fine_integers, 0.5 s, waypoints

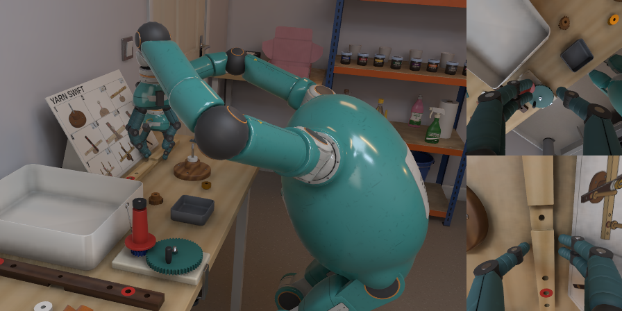R 600 -103 23, 1 0 -100, 100 0 1, 45, tips 0 -32 146, 12 30 147, -12 30 147. L 419 324 237, 0 1 -100, -70 -71 -1, 37, tips 0 28 145, 12 -26 146, -12 -26 146. Base. Camera 22 1222 617, 21 -90 -38, -97 -25 6
60027,-10285,2336,22162,22188,101,4516,0,-3186,14554,1152,3041,14673,-1151,3040,14673,41906,32419,23657,-28966,11944,71,3687,0,2793,14546,1151,-2611,14622,-1151,-2598,14618,0,0,0

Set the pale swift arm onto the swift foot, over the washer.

60010,-10306,2085,22166,22182,102,4367,0,-2990,14551,1151,2859,14677,-1152,2858,14677,41895,32426,23649,-28968,11945,73,3714,0,2742,14522,1151,-2600,14628,-1152,-2551,14625,1,1,0
